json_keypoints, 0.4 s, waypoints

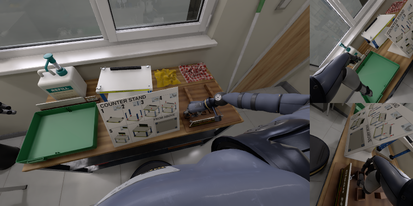R 356 -360 58, 0 0 -100, 48 88 0, 0, tips 18 39 107, 18 62 108, 7 44 74, -10 41 66, -22 39 59. L 421 410 383, 0 0 -100, -86 50 0, 96, tips 15 12 123, 21 -104 125, 4 -106 125, -13 -107 121, -28 -104 102. Base. Head -20 57. Camera 116 -24 737, 51 -19 -84, -34 -94 0
{"right": {"points": [355.6, -359.9, 177.9, 351.0, -368.9, 57.9, 360.6, -351.3, 57.8], "thumb": [18.0, 39.2, 106.7], "index": [18.0, 62.3, 108.0], "middle": [6.6, 43.5, 74.3], "ring": [-9.7, 40.7, 65.8], "little": [-21.6, 39.5, 59.4]}, "left": {"points": [420.8, 409.6, 502.8, 370.8, 438.8, 382.7, 471.1, 380.6, 382.8], "thumb": [15.2, 12.2, 122.8], "index": [21.0, -104.5, 124.6], "middle": [4.0, -106.4, 125.3], "ring": [-12.5, -106.9, 121.4], "little": [-27.7, -104.5, 102.1]}, "base": [0.0, 0.0, 0.000], "head": [-0.350, 0.994]}

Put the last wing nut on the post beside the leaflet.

{"right": {"points": [348.9, -360.0, 170.9, 348.4, -377.1, 50.9, 350.1, -343.0, 50.9], "thumb": [17.0, 26.1, 106.7], "index": [17.0, 67.3, 108.0], "middle": [6.6, 43.5, 74.4], "ring": [-9.7, 40.6, 65.9], "little": [-21.4, 39.5, 59.4]}, "left": {"points": [420.9, 409.7, 502.7, 371.2, 438.8, 382.6, 471.0, 380.8, 382.7], "thumb": [15.2, 12.3, 122.8], "index": [21.0, -106.1, 124.4], "middle": [4.0, -105.5, 125.1], "ring": [-12.4, -106.3, 122.1], "little": [-27.7, -104.6, 102.2]}, "head": [-0.349, 0.994]}
